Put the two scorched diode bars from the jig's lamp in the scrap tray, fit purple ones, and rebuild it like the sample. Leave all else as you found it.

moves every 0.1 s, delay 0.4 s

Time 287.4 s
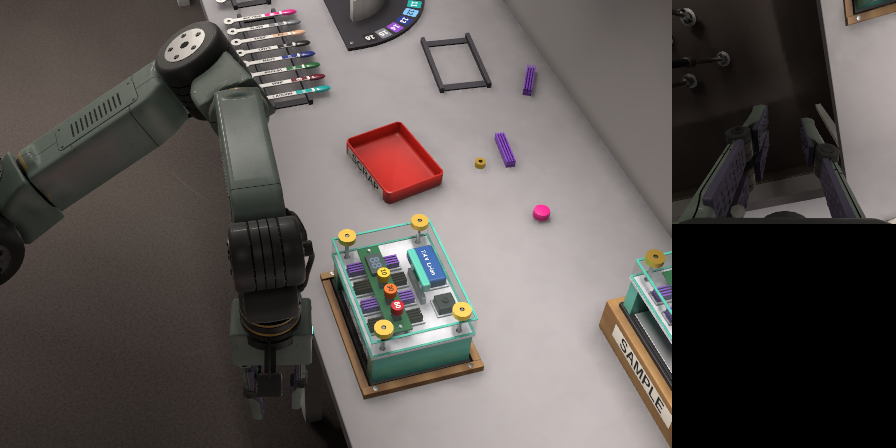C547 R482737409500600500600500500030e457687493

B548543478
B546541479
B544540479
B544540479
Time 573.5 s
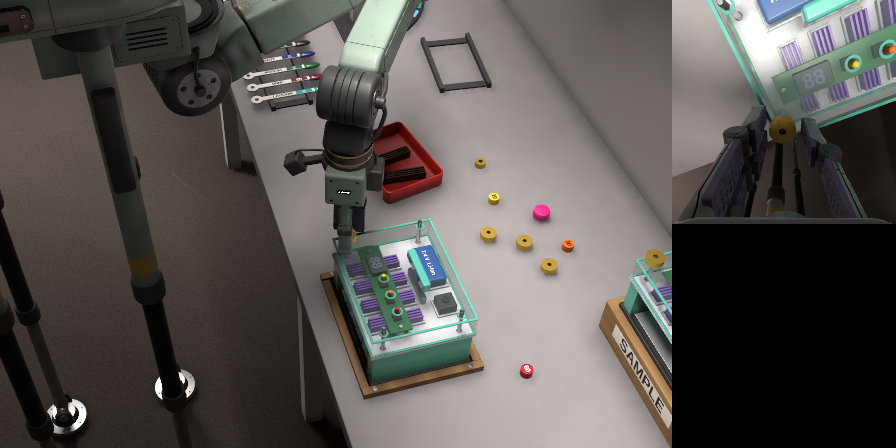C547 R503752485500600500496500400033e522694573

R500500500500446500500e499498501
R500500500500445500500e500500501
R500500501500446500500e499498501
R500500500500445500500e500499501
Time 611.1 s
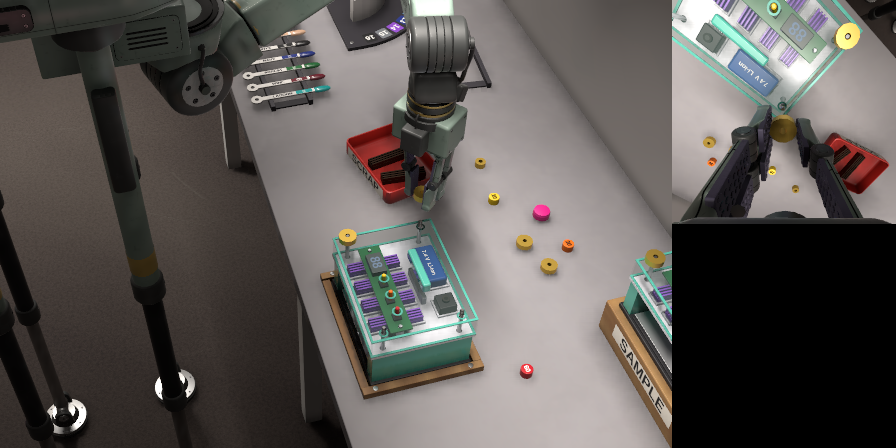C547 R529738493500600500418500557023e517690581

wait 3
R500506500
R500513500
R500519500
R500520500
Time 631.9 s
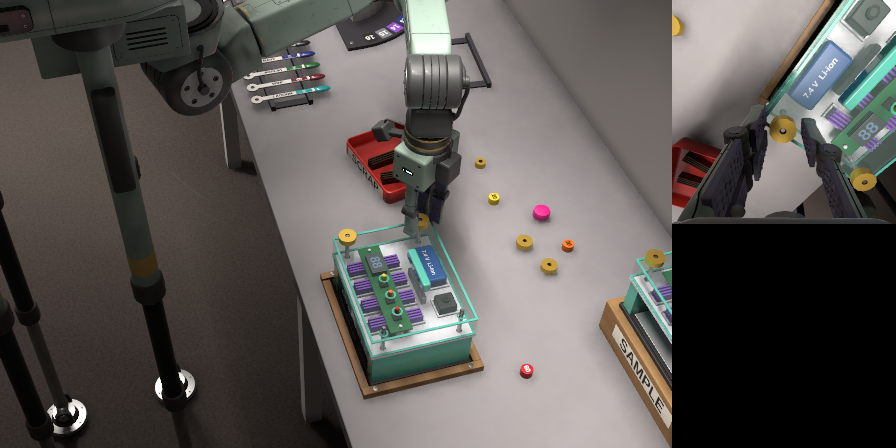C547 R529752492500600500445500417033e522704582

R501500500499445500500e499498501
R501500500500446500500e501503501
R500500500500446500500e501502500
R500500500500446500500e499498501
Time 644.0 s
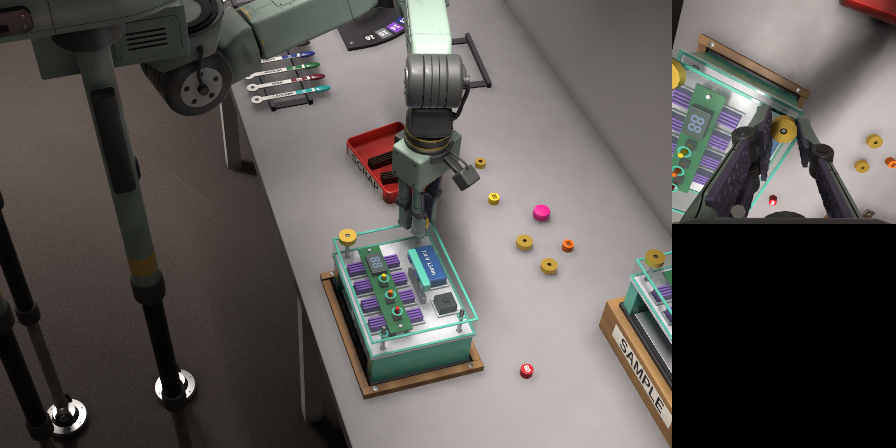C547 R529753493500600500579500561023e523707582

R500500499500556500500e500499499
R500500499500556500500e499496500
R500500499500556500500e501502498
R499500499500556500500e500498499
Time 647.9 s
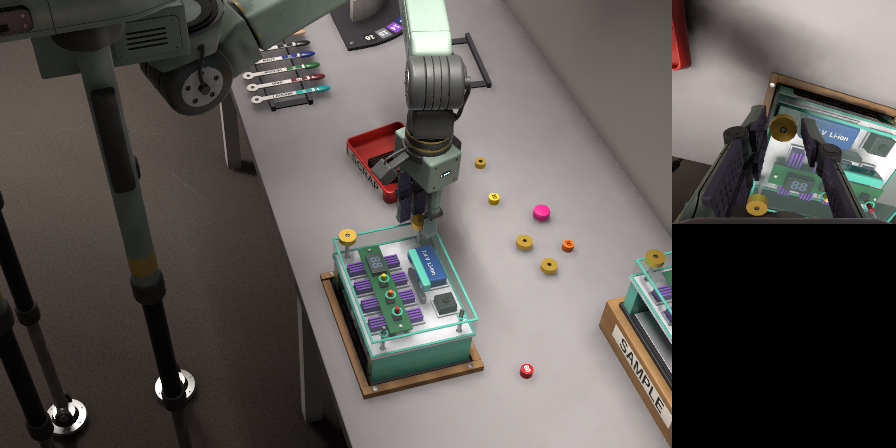C547 R529753492499600500561500421033e519694582

R500496500500455500500e500500500
R500490501500472500500e501503500
R502484500500483500503e499497499
R505478500500483500500
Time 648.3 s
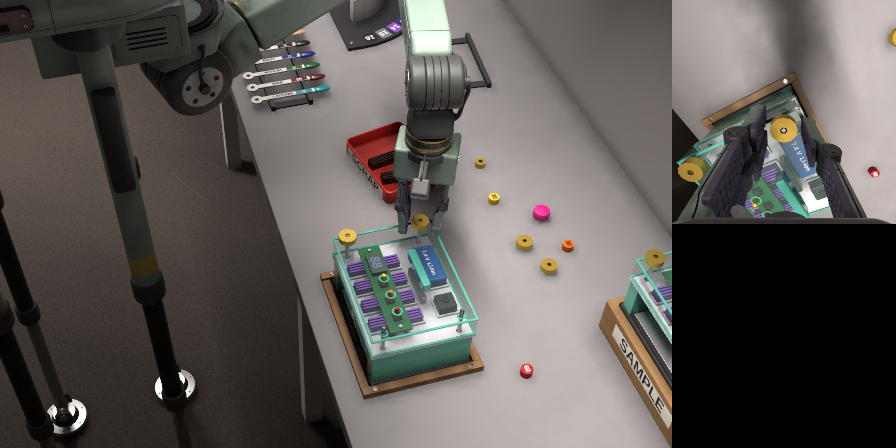C547 R529753492500600500599500489033e519695582

R513481500500482500500
R526491501500481500500
R538504501500481500500
R545514500500481500500
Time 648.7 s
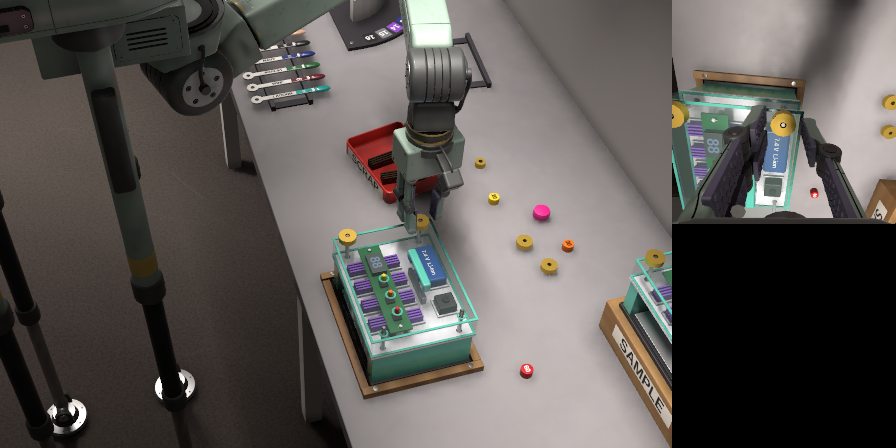C547 R530749493500600500593500537034e518694582

R547522501500481500500
R545527501500481499500
R543530501500481499500
R543532501500481499500
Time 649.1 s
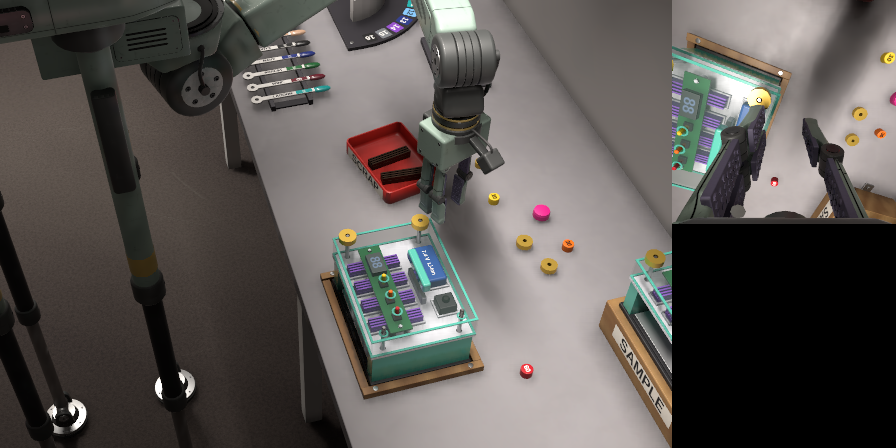C547 R540745493500600500579500562036e518690580

R543532501500481499500
R543530501500480499500
R536524501500483499500
R526517500500486499500
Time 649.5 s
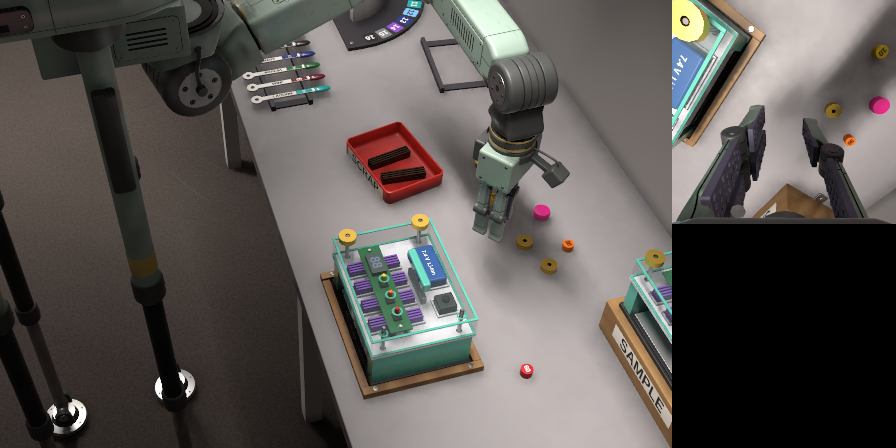C547 R559755493499600500558500582036e522695575

R515509500500491499500
R506503500500496499500
hold
R500500500
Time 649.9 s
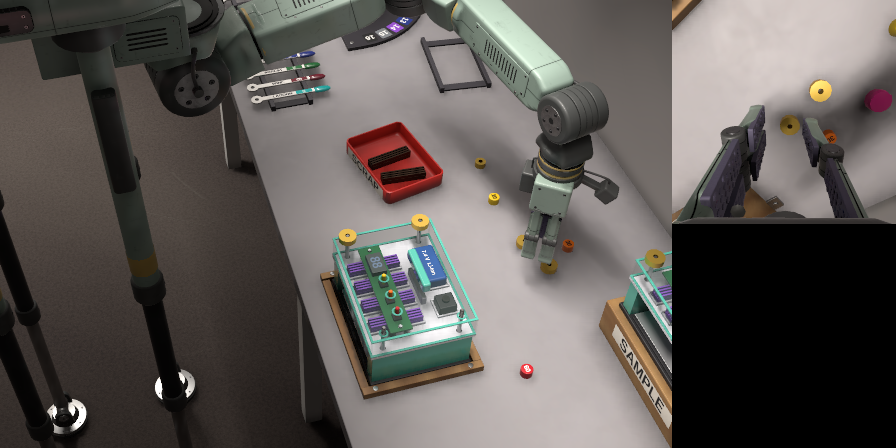C547 R577767494499600500533500595036e527702568

hold
R500504500
R499510500
R499515500
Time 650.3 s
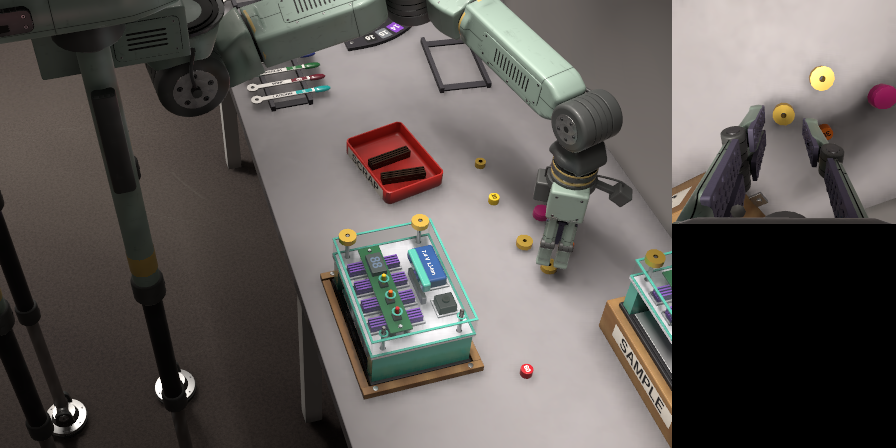C547 R581770494500600500524500597036e528704566

R500518500
R500516500
R500512500
R500507500
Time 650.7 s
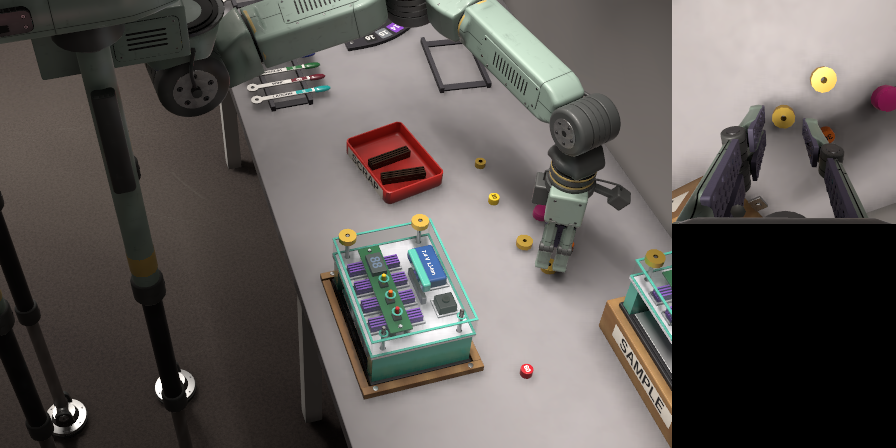C547 R581772494500600500525500597036e528704567

hold
hold
R500499500500500500481
hold
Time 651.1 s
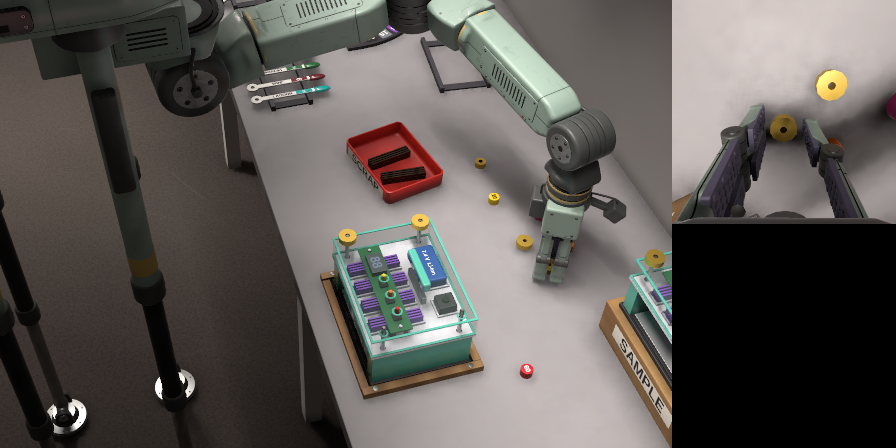C547 R581778494500600500525500597036e528708567

hold
hold
hold
hold
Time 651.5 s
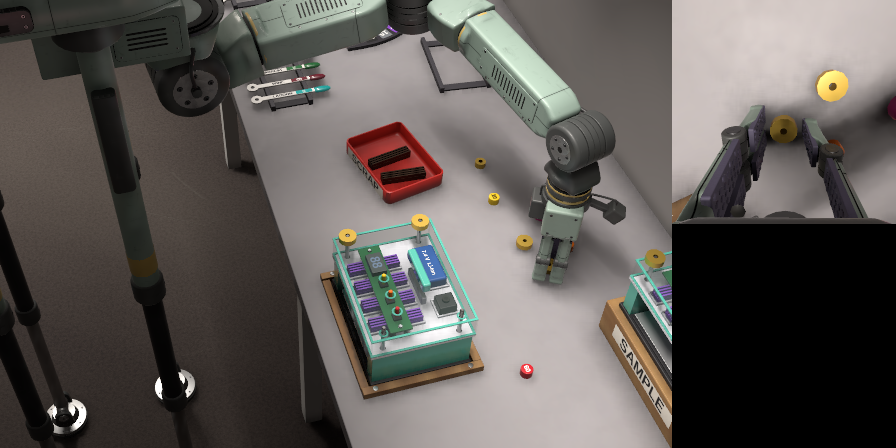C547 R581779494500600500525500597033e528708567

hold
R500500500500500500490
hold
hold
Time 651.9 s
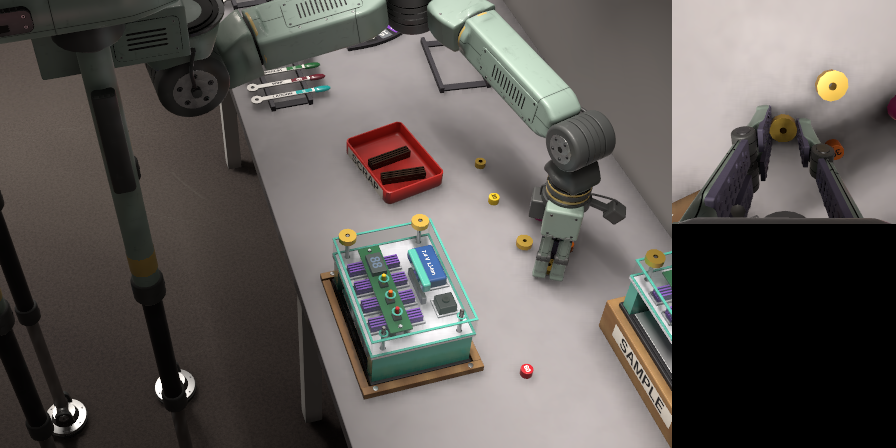C547 R581779494500600500525500597024e528708567

hold
hold
R500494500500495500500
R500486500500489500500
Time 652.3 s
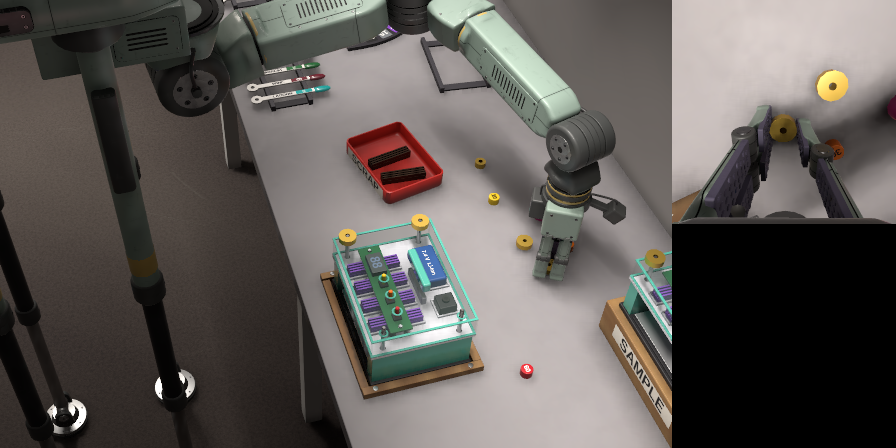C547 R581779494500600500525500597023e528708567

R497473497500485500500
R493463493500482500500
R487459486500481500500
R482459480500480500500
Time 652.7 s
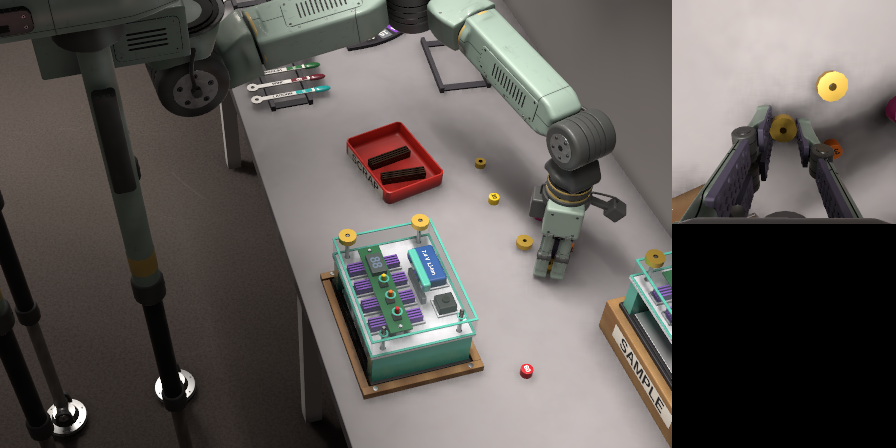C547 R581777494500600500520500598023e528707567

R477461476500481500500e496480489
R475464475500481500500e500491488
R475466474500481501500e500491485
R474468473500481501500e498486482
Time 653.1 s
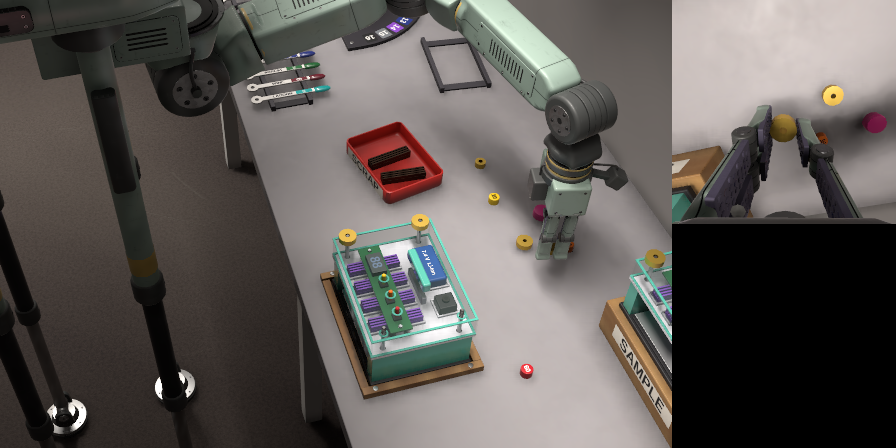C547 R577761489500600500493500600023e527699565

R471472470500480500500e500491480
R469479468500480500500e501495479
R468488466500481501500e500494476
R467495465500481501500e502499475
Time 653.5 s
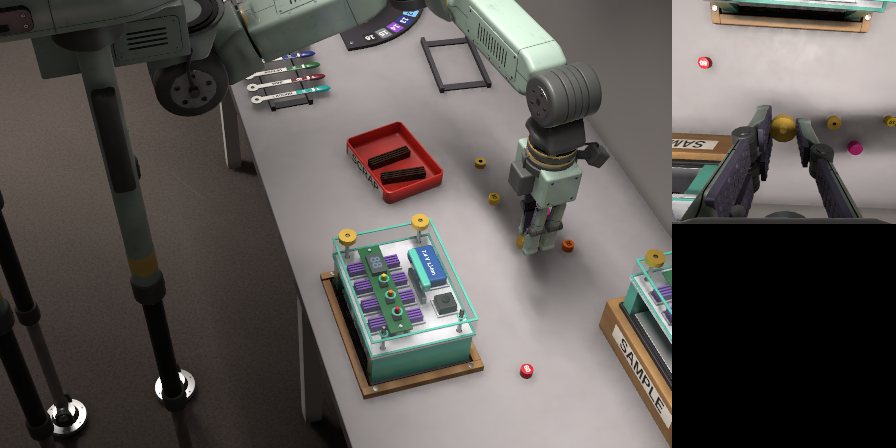C547 R566746479500600500465500594023e526693560

R467499465500480500500e503504475
R471501469500481500500e501502477
R478501477500484500500e499499482
R486500485500487500500
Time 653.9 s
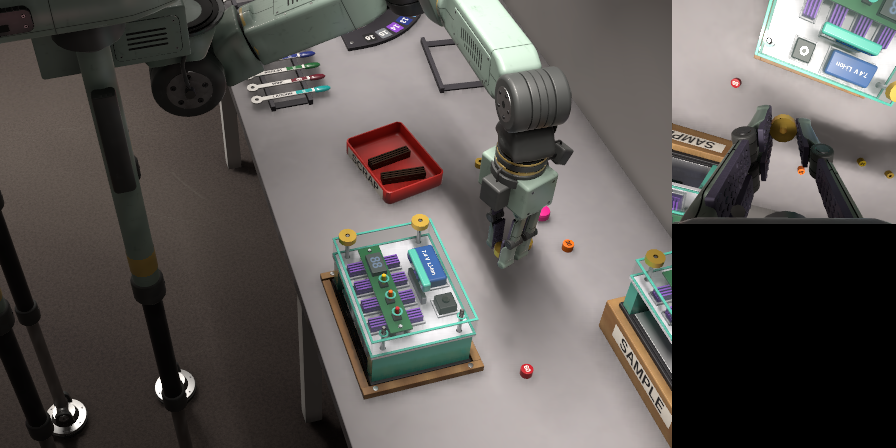C547 R553738464500600500440500580023e525689551

R494500494499493500500
R498500498
hold
hold
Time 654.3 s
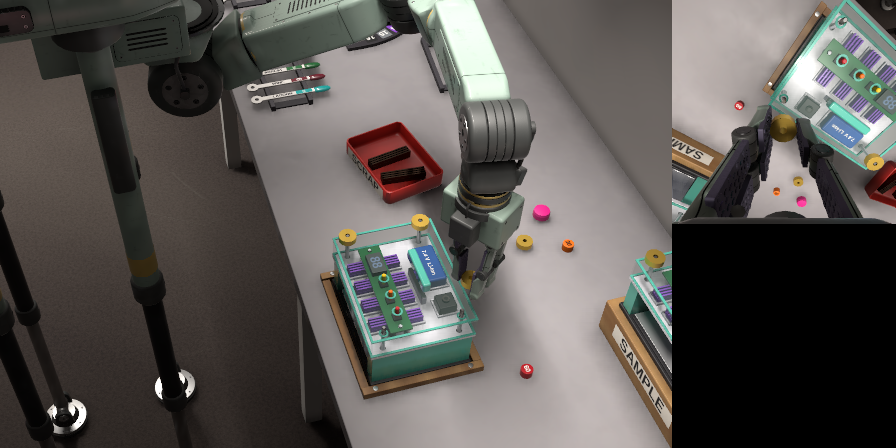C547 R541738453500600501421500562023e526689541

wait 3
R500506500
R500513500
R500519500
R500521500
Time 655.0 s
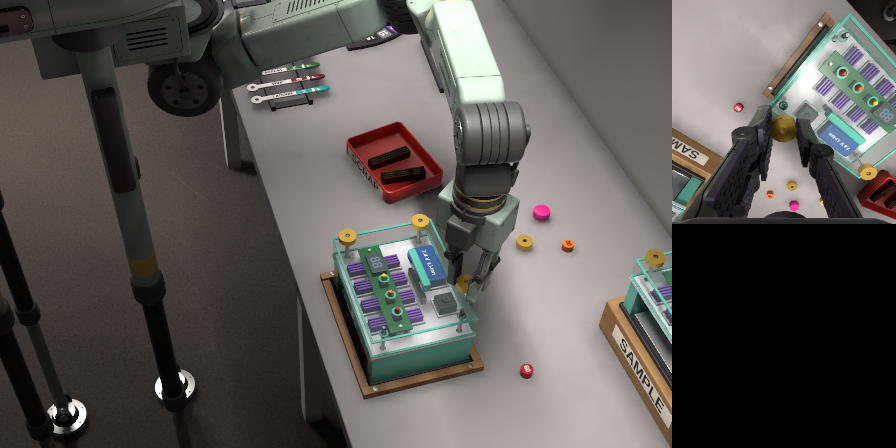C547 R540738452500600500419500559023e525689540

R500518500
R500515500
R500510500
R500506500
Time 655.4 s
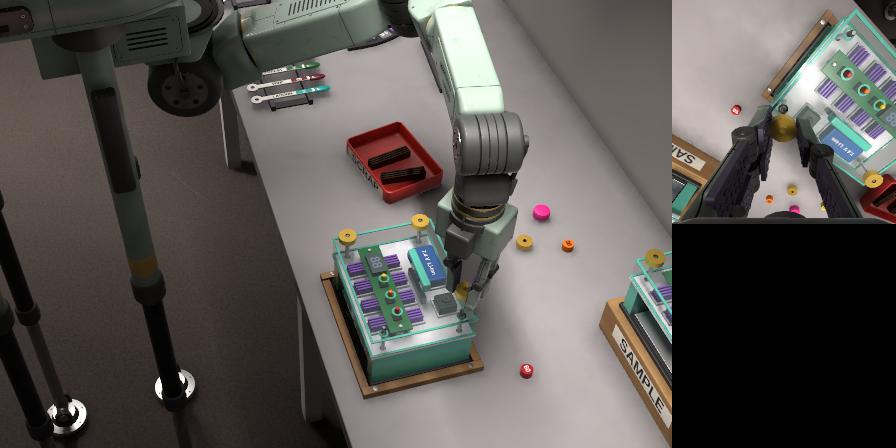C547 R540743452500600500419500559023e526691541

R500502500
hold
hold
R500502500
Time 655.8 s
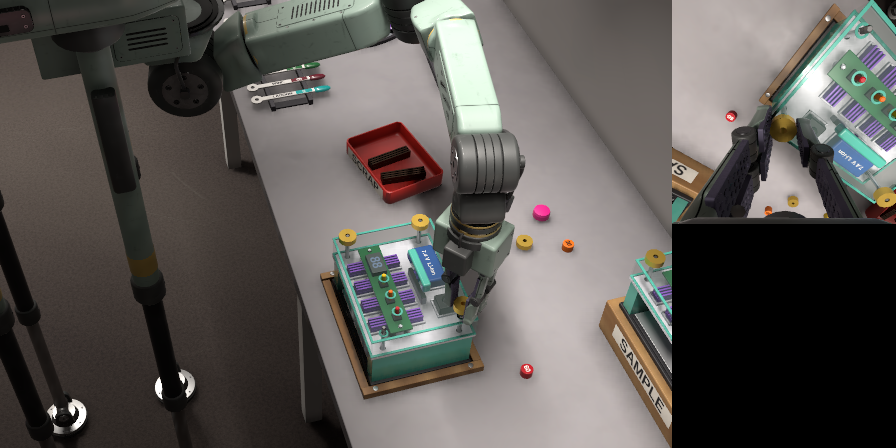C547 R540750452500600500419500559023e527694541

R500504500
R500504500
R500502500500503500500
R500501500500522500500
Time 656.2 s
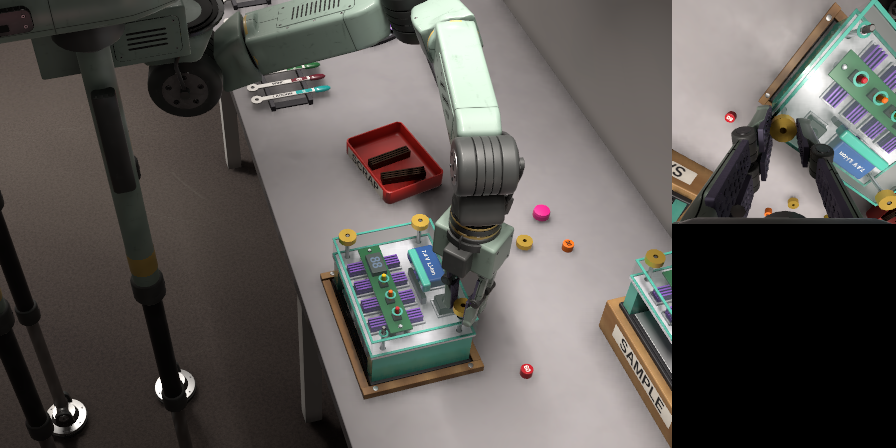C547 R540750452500600500419500559023e527694541

R500501500500542500500
R500501500500552500500
R500501500500554500500
R500501500500555500500
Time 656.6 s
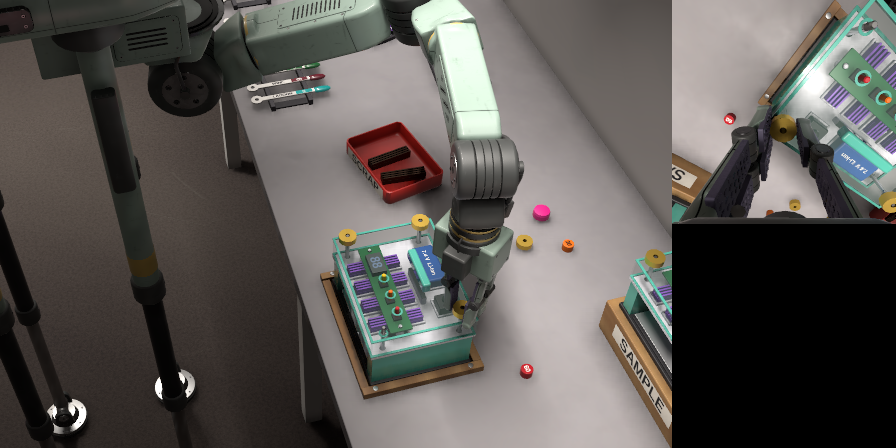C547 R540752452500600500422500563023e528694541

R500501500500555500500
R500501500500555500500
R500501500500554500500e504514498
R500501500500554500500
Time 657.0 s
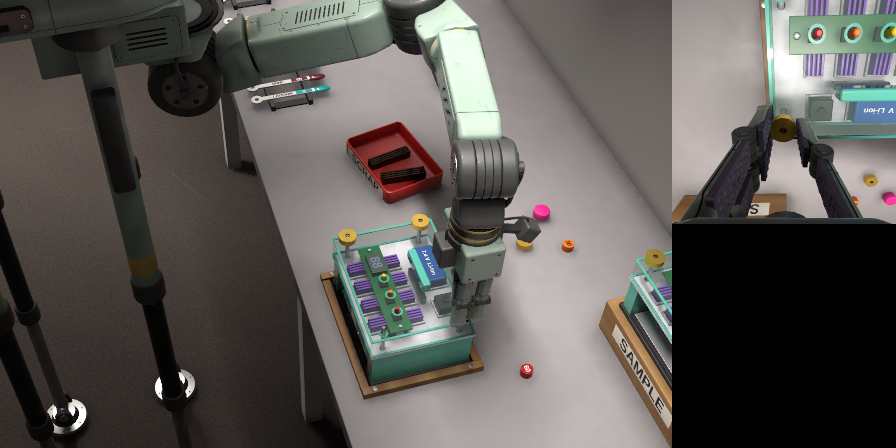C547 R541752452500600500486500599023e529698541

R500501500500554500500
R500501500500554500500
R500501500500554500500
R500501500500554500500
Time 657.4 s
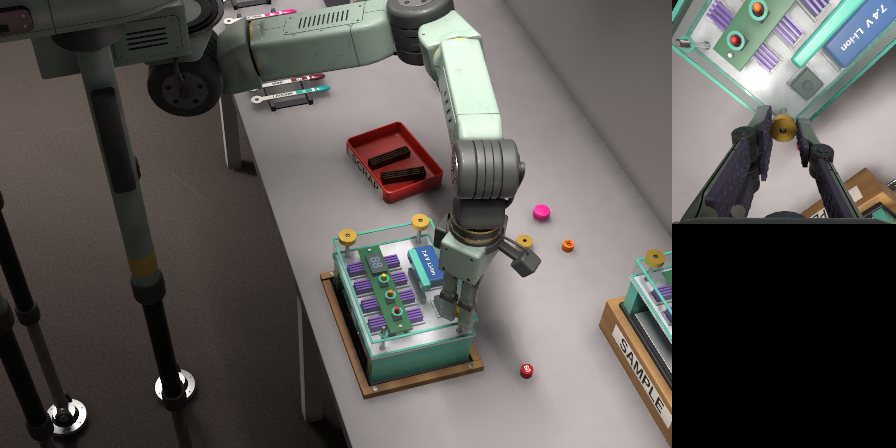C547 R541752452500600500562500578023e530703541

R500501500500554500500
R500501500500553500500e499495501
R500501500500554500500
R500501500500554499500
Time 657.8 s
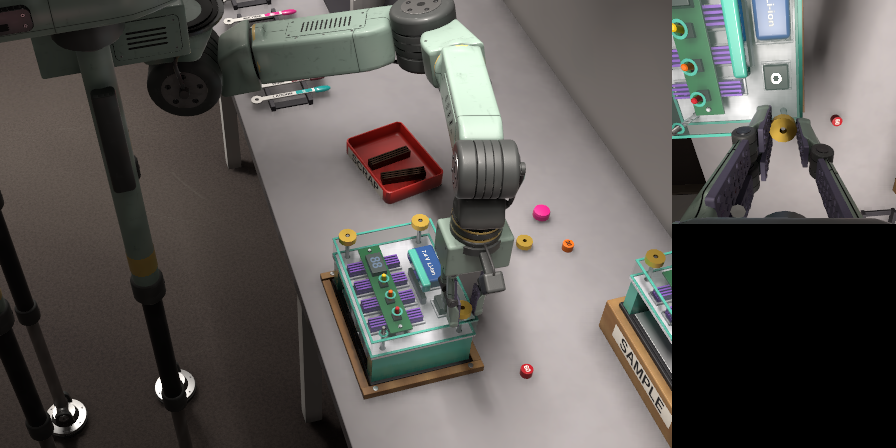C547 R541752451500600500600500510023e531707540

R500501500500554500500
R500501500500554500500
R500501500500555500500e498492502
R500501500500554500500
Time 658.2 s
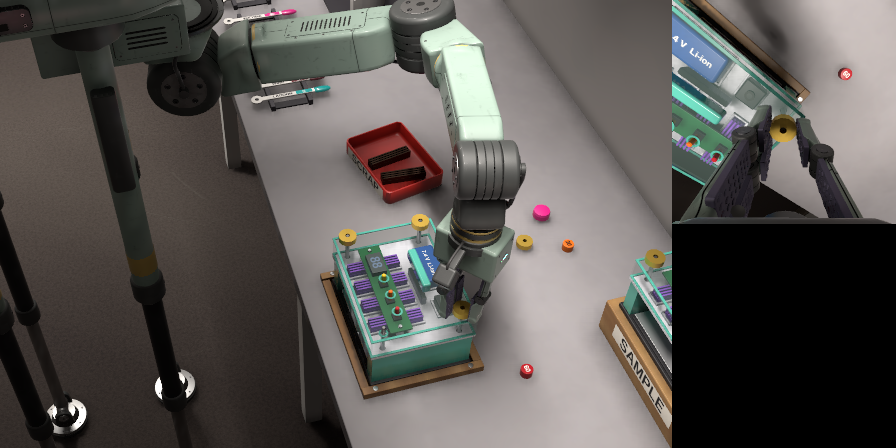C547 R541752451500600500576500435023e531706540

R500501500500553500500
R500501500500554500500
R500501500500554500500
R500501500500553500500
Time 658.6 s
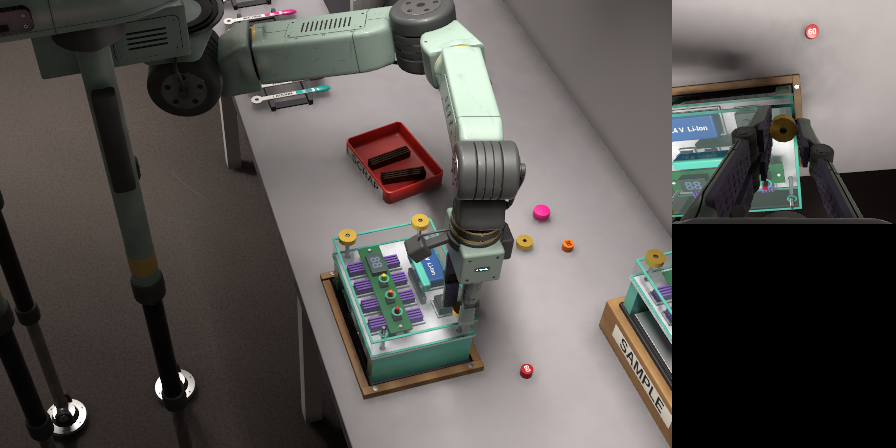C547 R540752451500600500507500400023e531707540

R500501500500550500500
R500501500500533500500
R500501500500512500500
hold
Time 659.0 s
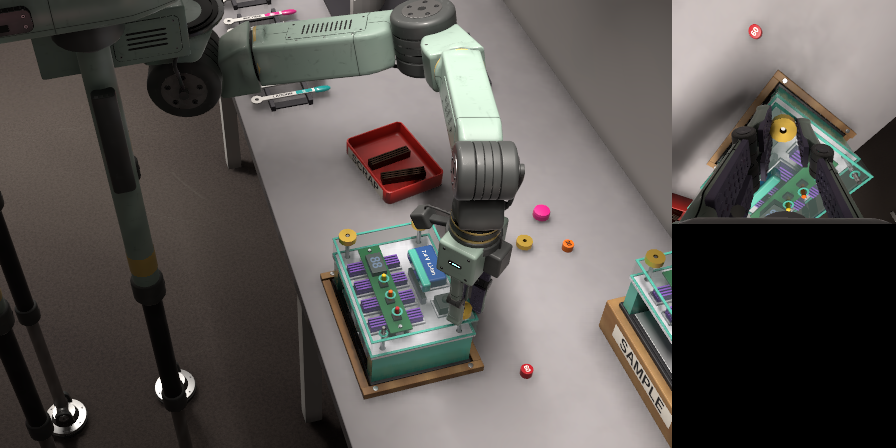C547 R540752451500600500434500425023e531708539

hold
R500501500500499500510
hold
hold
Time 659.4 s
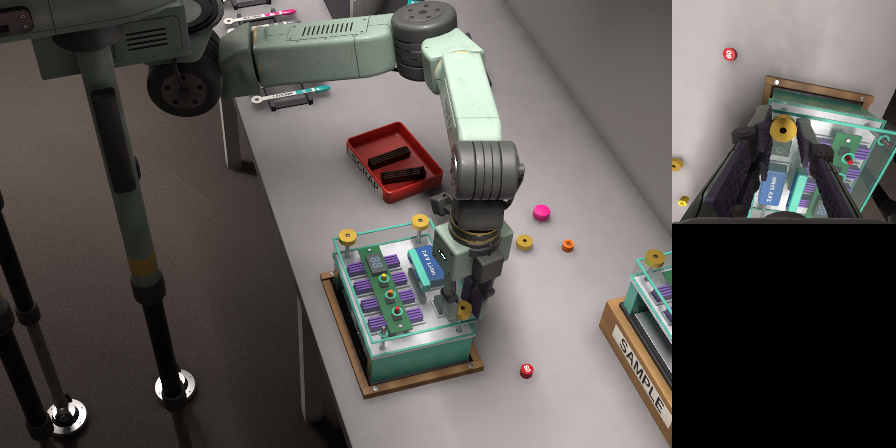C547 R540752452500600500410500456023e532710539

hold
R501499500500496500500
R501499500500478500500e498489502
R500500499500458500500e496480503
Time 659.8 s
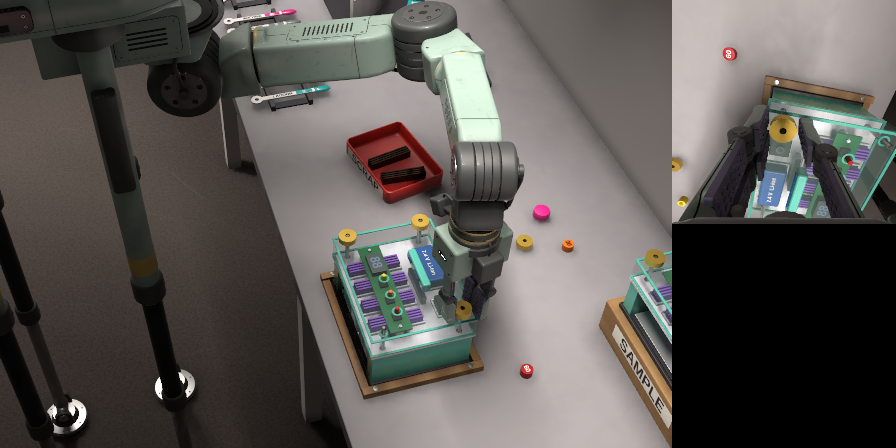C547 R540752452500600500410500456032e532710539

R500500500500448500500
R500500500500445500500
R500500500500446500500
R500499500500445500500
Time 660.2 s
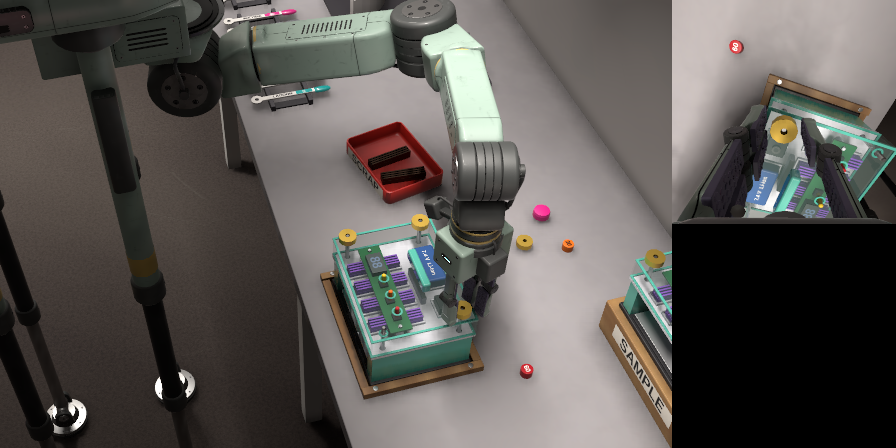C547 R541752451500600500422500438033e531708540

R501500500500446500500
R500500500500446500500e498493502
R500500500500447500500
R500500500500445500500e498493502
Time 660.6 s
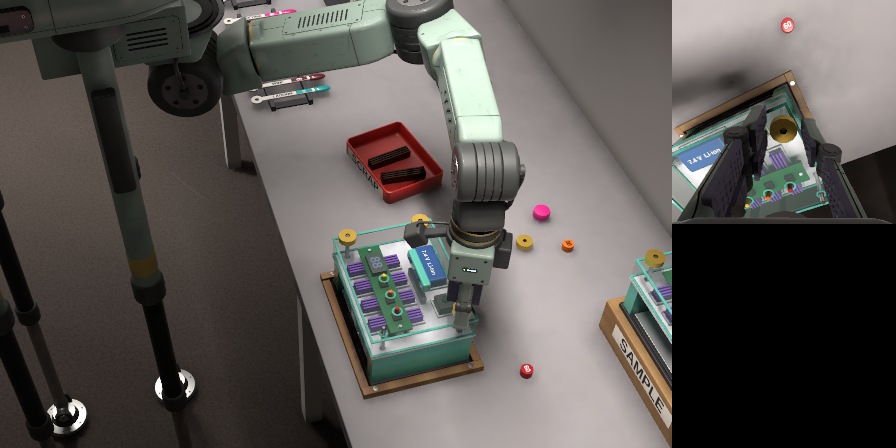C547 R540752451500600500491500400033e530702540

R500500500500446500500
R500500501500447499500
R500500500500445499500
R500499500500445500500e497493501
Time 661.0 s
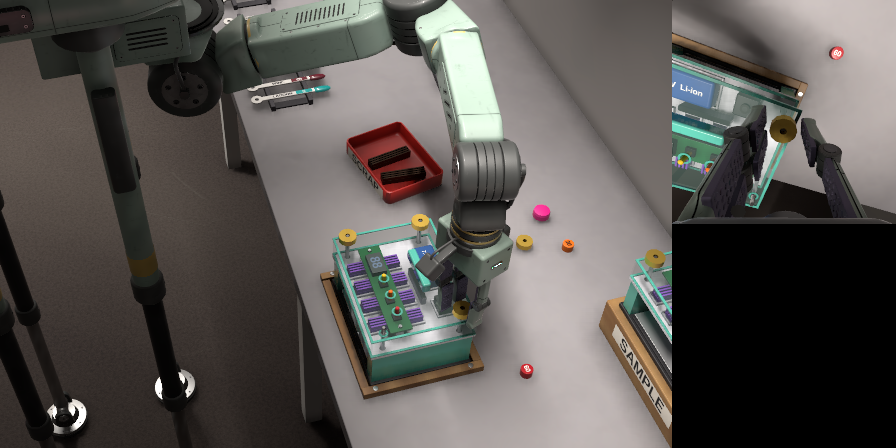C547 R541752451500600500566500425033e529699541

R500500500500446500500e499498501
R500500501500446500500e502506501
R500499501500446500500
R500500500500446500500e499497501
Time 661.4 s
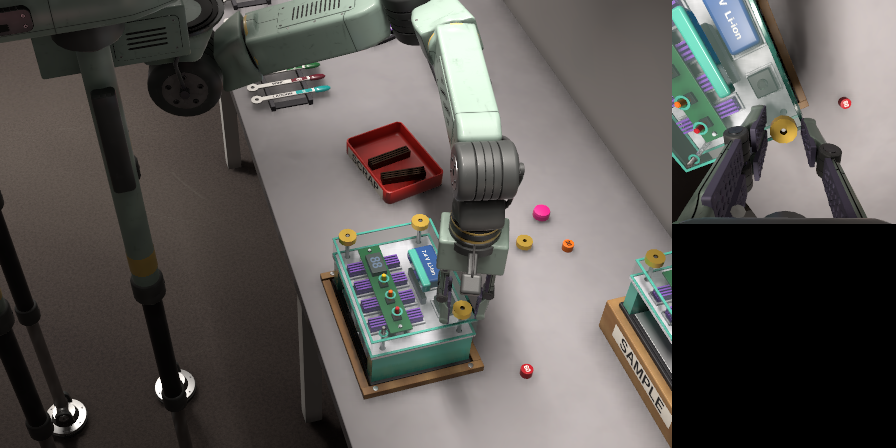C547 R541752452500600500600500495033e528694541

R500500500500446500500e501502500
R499500500500446500500e501503500
R500500500500446500500
R500500500500446500500e501502500
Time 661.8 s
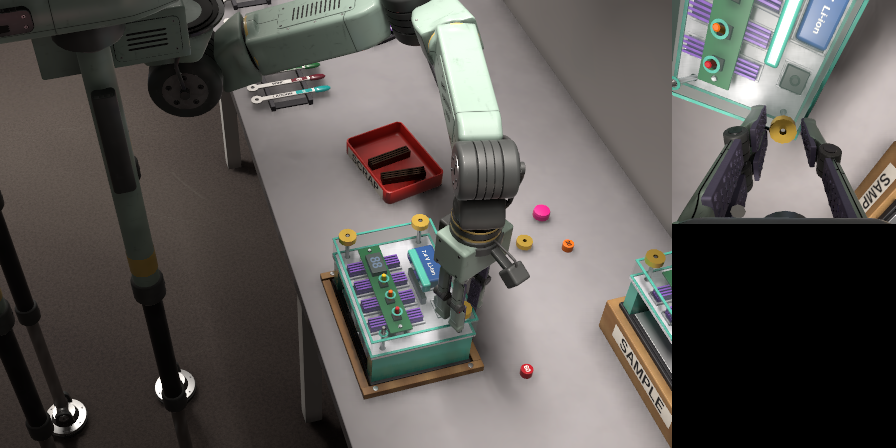C547 R541752452500600500573500569033e528694541

R499500500500446500500
R500500500500445500500e499497500
R500500500500446499500e501502499
R499500499500449500500
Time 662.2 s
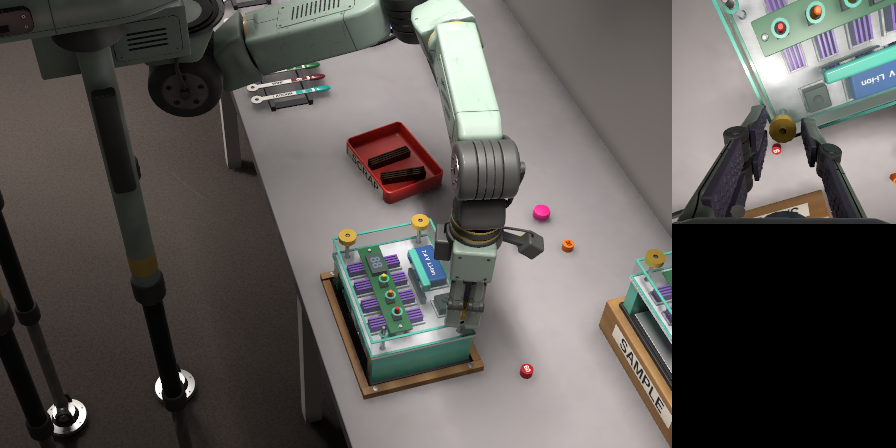C547 R541752452500600500501500600033e527694541

R500500500500469500500e500500499
R500500500500488500500
R500500500
R500500500500500500484
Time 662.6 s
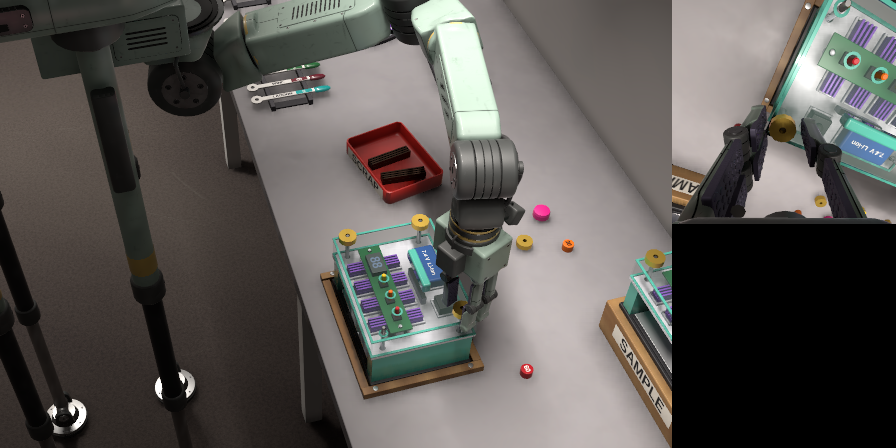C547 R540752452500600500429500571033e528694541

hold
hold
hold
hold
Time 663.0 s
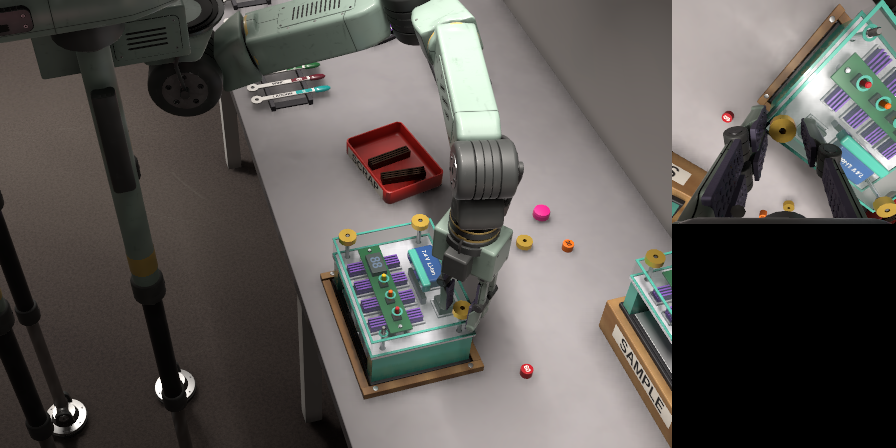C547 R540752452500600500417500556033e528694541

hold
hold
R499500500500500500490
R499500500500504500500
